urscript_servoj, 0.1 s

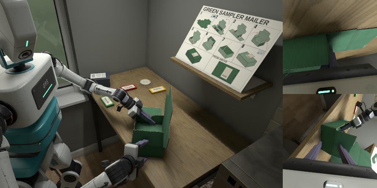R joints 31 43 -33 98 86 -52 40, 557 -113 84, 42 75 -51, 8 53 85, 71. L joints 33 28 -44 101 14 -67 41, 620 145 20, 73 -11 -67, 14 99 -1, 2. Torso joints 381. Base. Camera 506 -677 775, 4 83 -56, 100 -4 2
servoj([0.5467, 0.7443, -0.5717, 1.7184, 1.4953, -0.9099, 0.7001]) # right
rq_move(113) # right
servoj([0.5811, 0.4869, -0.7670, 1.7641, 0.2441, -1.1677, 0.7072]) # left
rq_move(250) # left
set_torso([0.381])
set_base([0.000, 0.000, 0.0000])

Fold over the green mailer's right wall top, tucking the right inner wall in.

servoj([0.6379, 0.6938, -0.6475, 1.7473, 1.3510, -0.9542, 0.8560]) # right
rq_move(121) # right
servoj([0.5827, 0.4828, -0.7728, 1.7620, 0.2360, -1.1737, 0.7060]) # left
rq_move(255) # left
